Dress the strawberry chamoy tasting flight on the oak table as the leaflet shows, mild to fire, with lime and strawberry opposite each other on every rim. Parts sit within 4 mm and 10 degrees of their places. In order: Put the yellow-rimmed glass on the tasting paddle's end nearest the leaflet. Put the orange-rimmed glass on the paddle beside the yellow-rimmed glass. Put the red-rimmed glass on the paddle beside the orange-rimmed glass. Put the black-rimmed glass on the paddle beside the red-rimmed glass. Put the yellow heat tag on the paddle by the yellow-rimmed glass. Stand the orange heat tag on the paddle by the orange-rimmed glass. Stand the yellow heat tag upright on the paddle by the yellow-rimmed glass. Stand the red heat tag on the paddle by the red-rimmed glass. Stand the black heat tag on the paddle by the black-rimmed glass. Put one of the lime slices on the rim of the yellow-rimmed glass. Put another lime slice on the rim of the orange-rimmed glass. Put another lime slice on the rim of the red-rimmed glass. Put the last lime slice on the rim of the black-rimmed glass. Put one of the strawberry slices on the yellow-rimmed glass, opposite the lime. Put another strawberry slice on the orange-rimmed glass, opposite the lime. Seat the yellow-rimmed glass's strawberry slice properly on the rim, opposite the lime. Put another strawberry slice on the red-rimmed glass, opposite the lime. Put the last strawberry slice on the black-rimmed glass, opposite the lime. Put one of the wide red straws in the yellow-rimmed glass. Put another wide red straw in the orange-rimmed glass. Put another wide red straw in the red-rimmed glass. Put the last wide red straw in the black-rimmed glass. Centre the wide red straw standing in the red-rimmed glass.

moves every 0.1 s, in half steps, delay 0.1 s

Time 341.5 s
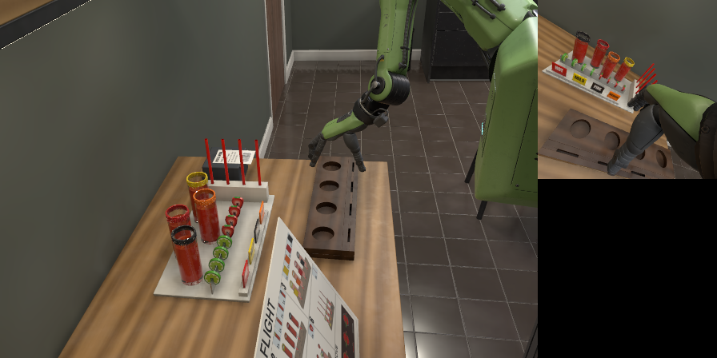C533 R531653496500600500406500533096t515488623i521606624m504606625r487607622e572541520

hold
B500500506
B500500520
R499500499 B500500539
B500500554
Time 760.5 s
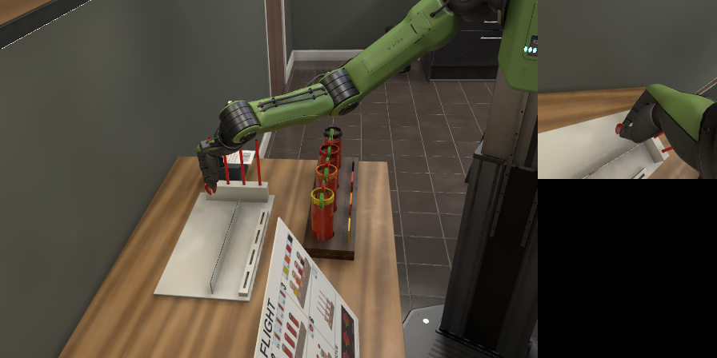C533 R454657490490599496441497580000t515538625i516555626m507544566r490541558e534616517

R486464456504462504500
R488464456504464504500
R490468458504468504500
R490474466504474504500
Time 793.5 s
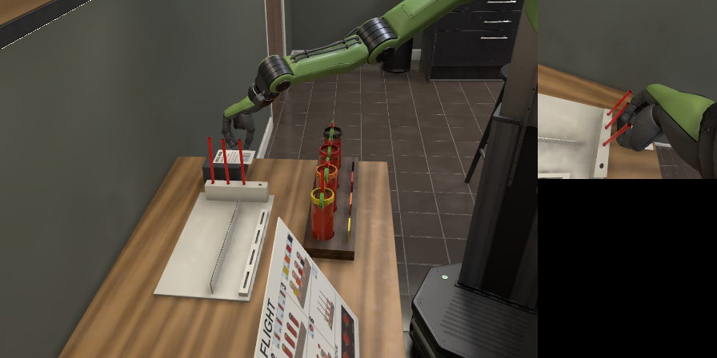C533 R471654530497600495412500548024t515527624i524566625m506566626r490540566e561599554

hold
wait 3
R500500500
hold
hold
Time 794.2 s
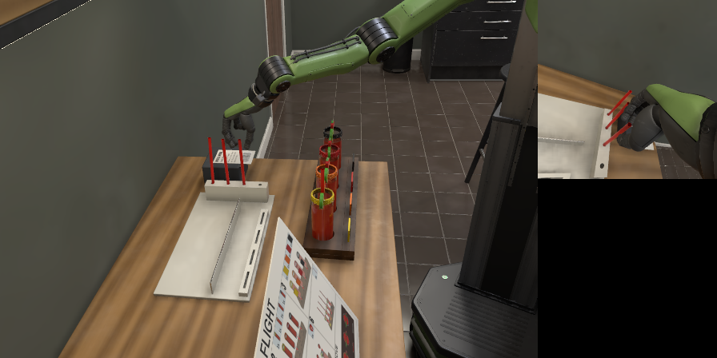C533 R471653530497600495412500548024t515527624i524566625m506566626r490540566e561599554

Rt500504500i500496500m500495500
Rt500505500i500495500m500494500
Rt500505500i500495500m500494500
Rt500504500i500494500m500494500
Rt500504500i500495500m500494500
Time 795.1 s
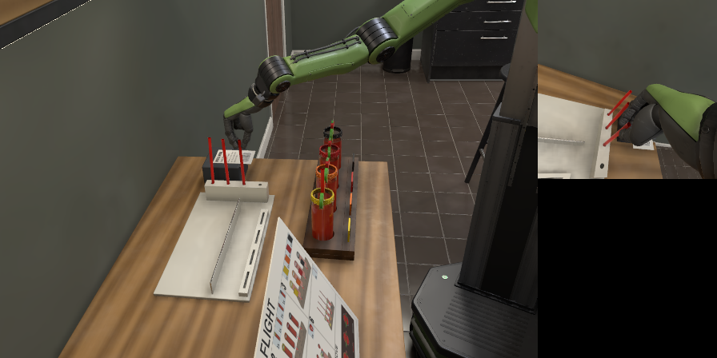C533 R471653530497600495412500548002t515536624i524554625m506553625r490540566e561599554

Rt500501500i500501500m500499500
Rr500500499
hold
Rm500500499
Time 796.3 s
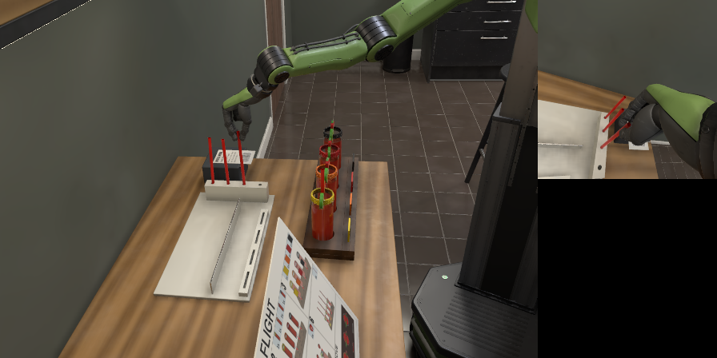C533 R471646530497600495414500552000t515537624i524553625m507551625r490540564e560598554

R500450500500506500500
R500470500
hold
hold
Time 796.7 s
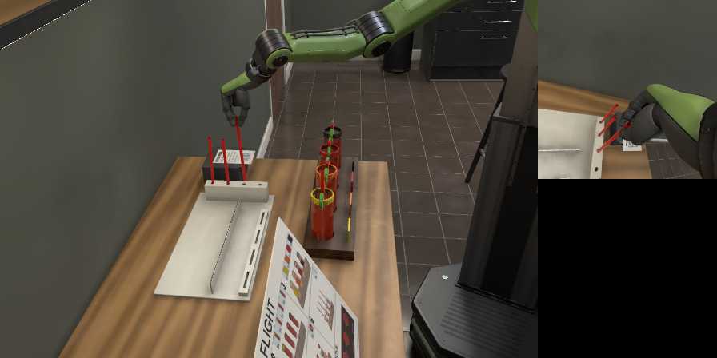C533 R471637530496600495416500555000t515537624i524553625m507551625r490540564e559595555

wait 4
R502500498
hold
hold
R500500500
R502496498
R511482482500496500500
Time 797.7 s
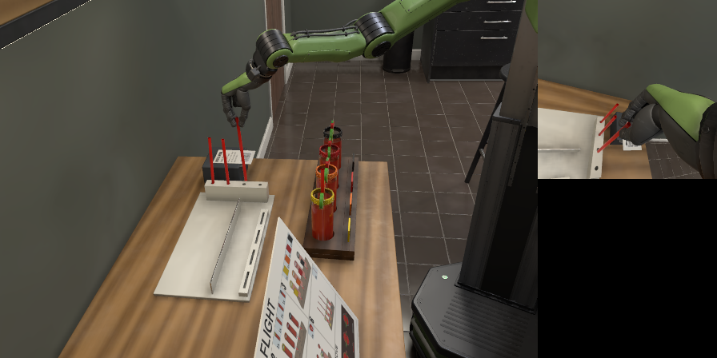C533 R471637529497600495416500555000t515537624i524553625m507551625r490540564e559595555

R523464465502492500500
R538444449502486500500
R550428440504482500500
R561418434502478500500
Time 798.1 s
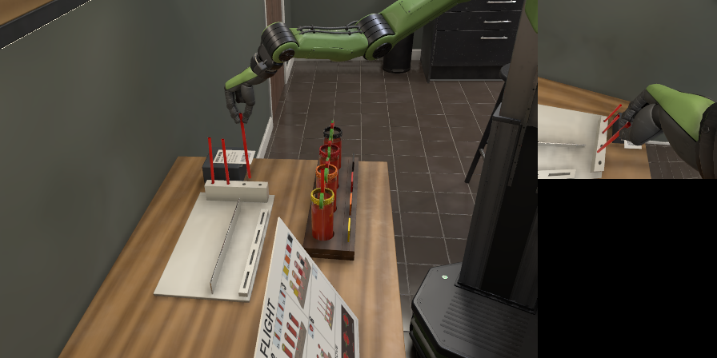C533 R475631523497600496413499550000t515537624i524553625m507551625r490540564e560597555

R567416433500478502500
R569418435500478502500
R566422443498478502500
R558434454498482502500
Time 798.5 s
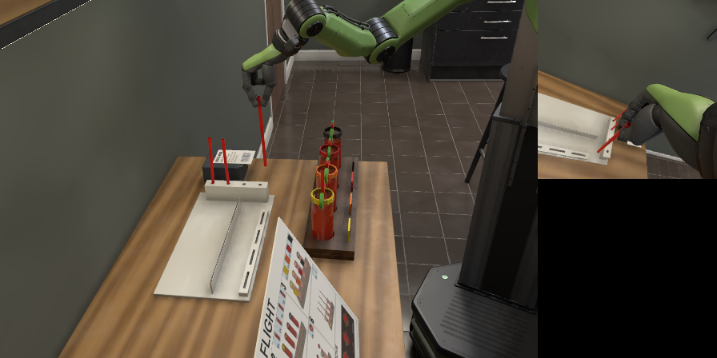C533 R489614510495600496407497536000t515537624i524553625m507551625r490540564e561598552

R545450466498486500500
R525472479500492500500
hold
hold
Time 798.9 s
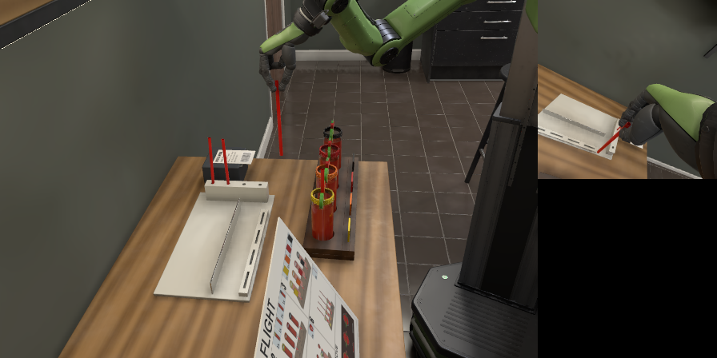C533 R498603503494600494404496526000t515537624i524553625m507551625r490540564e562599548

hold
R500500498500500500500
hold
R502498500
R502498500
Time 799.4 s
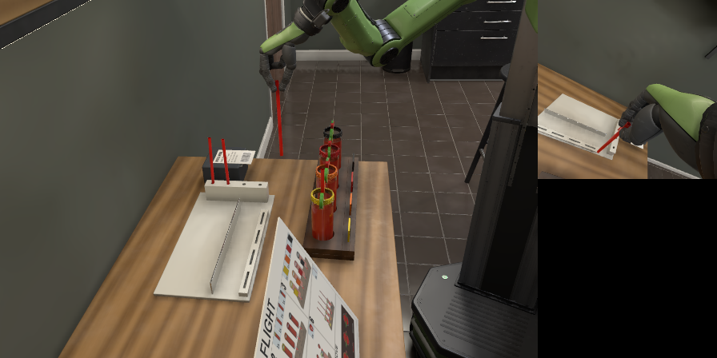C533 R498603503495600494403496526000t515537624i524553625m507551625r490540564e562598548

hold
hold
B496500502
B485500509
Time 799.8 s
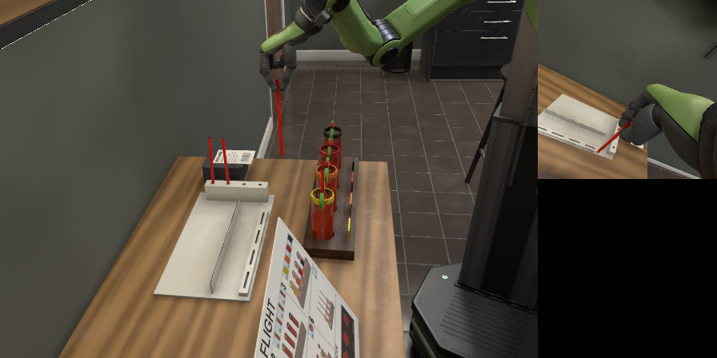C533 R498603503495600494403496526000t515537624i524553625m507551625r490540564e562598548

B469499520
R506494506 B454498533
R510492507 B446498539
B444498537
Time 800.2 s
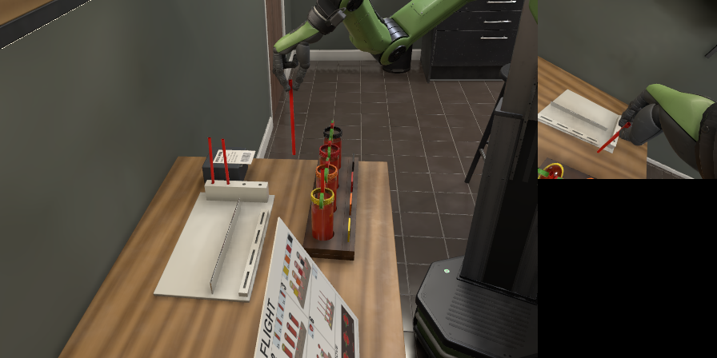C533 R508604505495600494402497521000t515537624i524553625m507551625r490540564e568598552

R502500500500500500500 B448498535
B459498529
B474499519
R495504495
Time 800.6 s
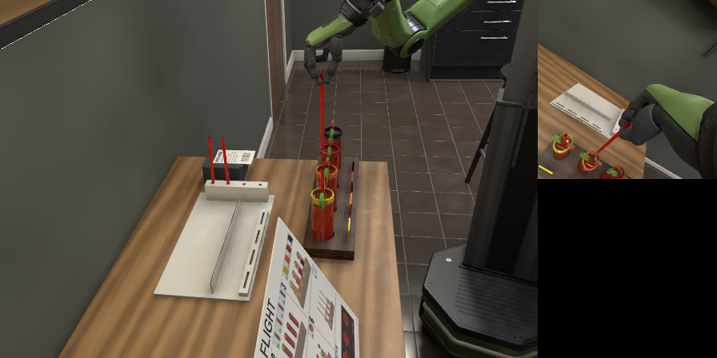C533 R524603508496600493401496512000t515537624i524553625m507551625r490540564e579599560

R495504493
hold
hold
hold
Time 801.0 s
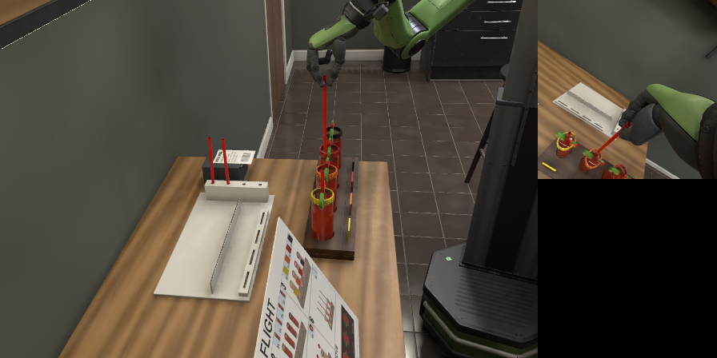C533 R524604506496600494401497511000t515537624i524553625m507551625r490540564e581598561

hold
hold
hold
R498514498
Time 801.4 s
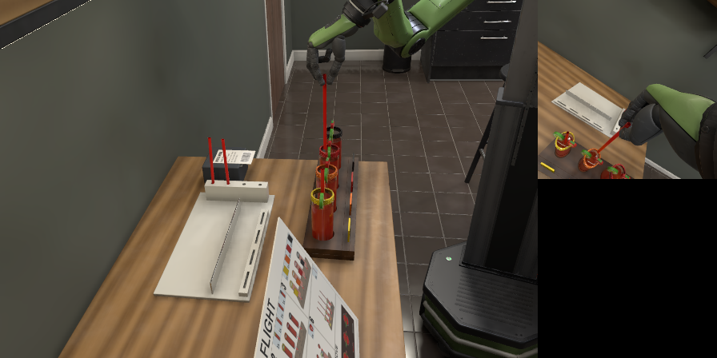C533 R524603508496600493401497512000t515537624i524553625m507551625r490540564e581598561

R498528502
R497540504500502502500
R497548504
R498560502
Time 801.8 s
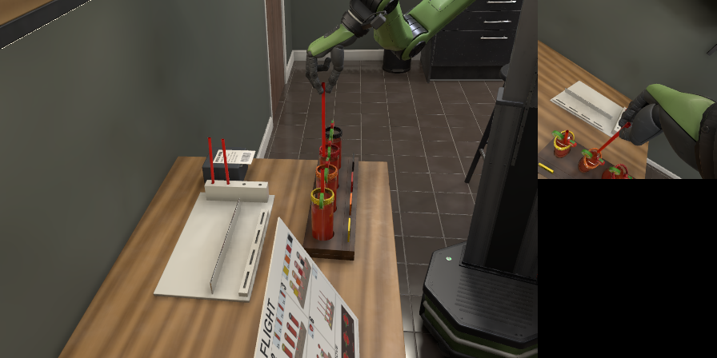C533 R524609508495600493401496512000t515537624i524553625m507551625r490540564e582601563

R498572500500498500500
R500578500
R502578500500496500500
R506578499500492500500
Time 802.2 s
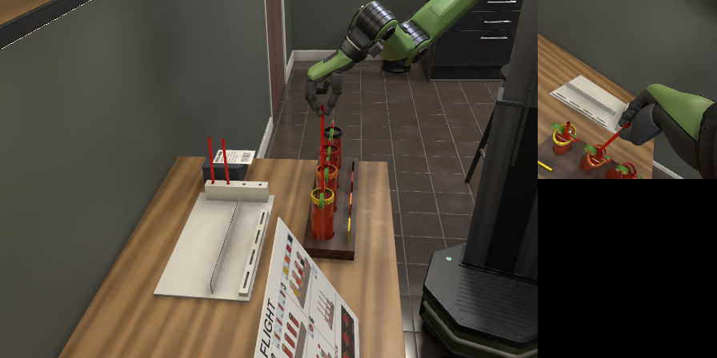C533 R523624508495600494401496511000t515537624i524553625m507551625r490540564e585606567

R511578498500490500500
R511572496500490500500
R509564498500490500500
R507556497500492500500
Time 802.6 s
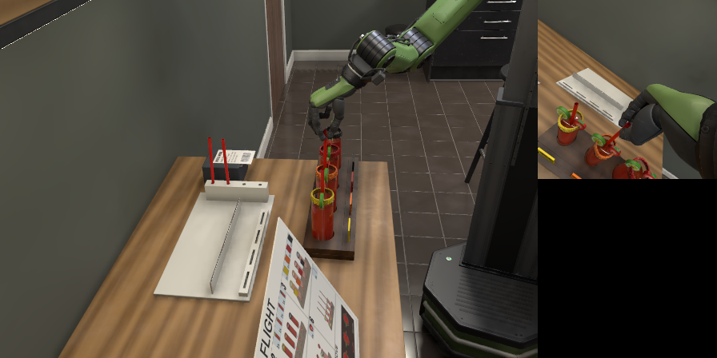C533 R525640507496600494400496505000t515537624i524553625m507551625r490540564e589612571

R504546499498494500500
R502526498
R500508500500498500500
R500500500
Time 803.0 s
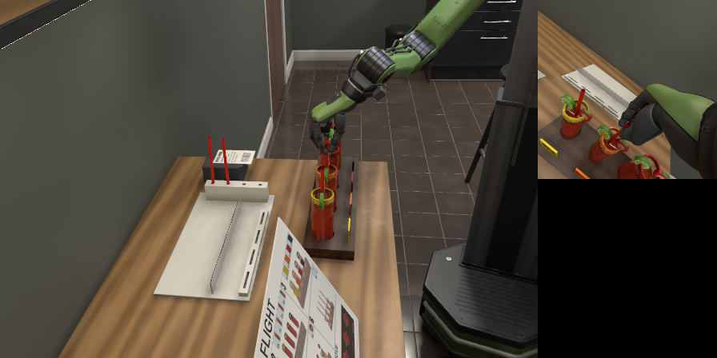C533 R526647507496600493400496501000t515537624i524553625m507551625r490540564e592615573

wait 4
R500498502
hold
hold
hold
R500504498
R502508498500498502500
